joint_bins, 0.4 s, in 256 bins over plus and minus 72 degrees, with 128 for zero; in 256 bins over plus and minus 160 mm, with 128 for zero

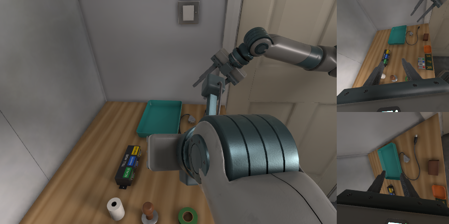R joints 37 12 -52 96 21 -72 130, 687 46 194, 55 34 -76, -77 -15 -62, 54. L joints -27 58 14 135 -131 53 -3, 478 394 276, 68 -25 -69, -51 -84 -20, 65. Torso joints 916. Camera 252 576 587, 63 -51 -59, -66 -75 -5

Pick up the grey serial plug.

142 111 105 89 119 116 106 107 150 128 102 118 115 125 111 130 128
